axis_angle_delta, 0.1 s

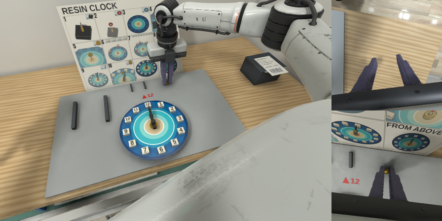R 557 -309 24, 0 0 -100, -27 -96 0, 12. L 505 316 127, 1 0 -100, -5 100 0, 50. Base. Head -32 52. Camera 133 -40 471, 52 -33 -79, -53 -85 0

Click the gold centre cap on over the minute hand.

right position: -0.1 0.1 -0.1; rotation: -0.07 -0.45 0.89 0.1; gripper: 0.0
left position: 0.0 0.0 0.0
base: 0.0 0.0 0.0
